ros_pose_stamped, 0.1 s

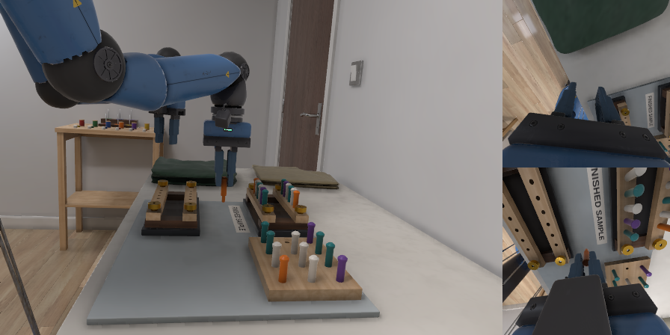R 508 61 900, 0 -1 -100, 96 -28 1, 14. L 464 431 938, 0 0 -100, 68 -73 0, 38. Base. Camera 232 -641 1067, 43 89 -18, 90 -42 7
right_pose: {position: {x: 0.5082, y: 0.0609, z: 0.8996}, orientation: {x: 0.800, y: 0.600, z: 0.000, w: 0.003}}
right_gripper: {position: 0.0135}
left_pose: {position: {x: 0.4637, y: 0.4313, z: 0.9385}, orientation: {x: -0.930, y: -0.368, z: 0.001, w: 0.001}}
left_gripper: {position: 0.0379}
base: {forward: 0.0000, left: 0.0000, turn_left: 0.000}

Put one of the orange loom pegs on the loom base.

right_pose: {position: {x: 0.4781, y: 0.1149, z: 0.9003}, orientation: {x: 0.800, y: 0.600, z: 0.001, w: 0.000}}
right_gripper: {position: 0.0000}
left_pose: {position: {x: 0.4636, y: 0.4312, z: 0.9387}, orientation: {x: -0.930, y: -0.368, z: 0.001, w: 0.001}}
base: {forward: 0.0000, left: -0.0001, turn_left: 0.000}
